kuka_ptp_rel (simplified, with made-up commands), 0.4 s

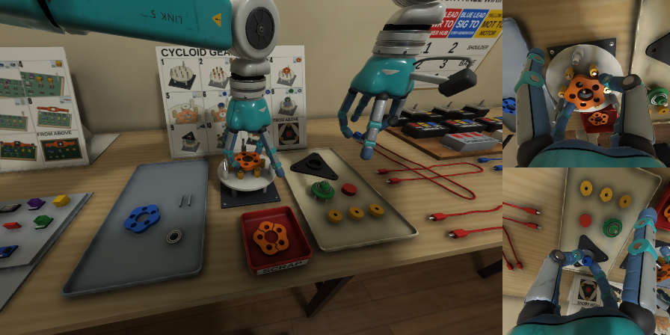R joints 73 68 -78 114 86 -77 2, 419 -274 138, 1 1 -100, 51 86 1, 15, tips 0 -13 123, 87 0 116, 0 15 124, -79 0 120. L joints 81 4 -78 60 -101 82 18, 459 -62 80, 0 1 -100, 60 -80 0, 51, tips 0 32 123, 76 0 122, 0 -33 122, -85 0 118. Torso joints 461. Base. Head -10 38. Camera 162 -15 287, 77 -14 -62, -18 -98 0

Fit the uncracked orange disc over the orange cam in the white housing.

R: GRIP(0.0)
L: PTP_REL {A1 -0.20, A2 0.14, A3 -0.12, A4 0.27, A5 -0.11, A6 -0.13, A7 0.11}
L: GRIP(36.8)
